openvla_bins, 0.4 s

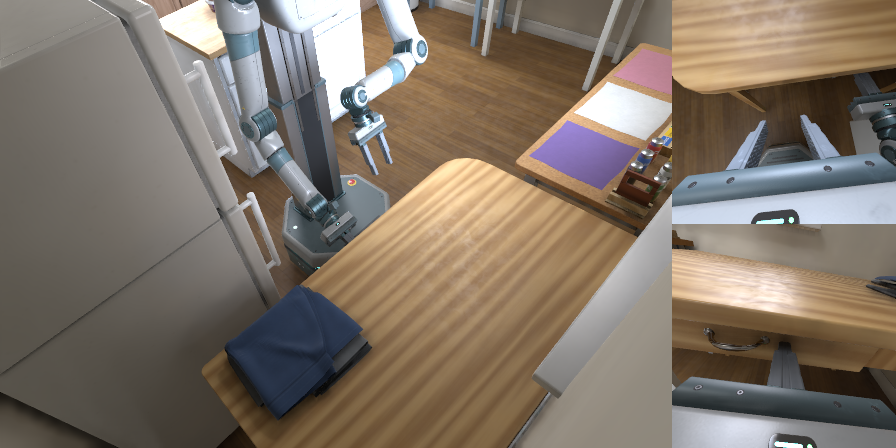R 106 115 1445, 68 69 -24, -72 58 -37, 0. L 159 -203 1503, 39 79 48, -72 59 -38, 62. Base. Camera 1882, -12 -63 -76

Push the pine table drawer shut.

92 97 148 130 126 128 70 128 127 128 128 128 128 155 128 128 128
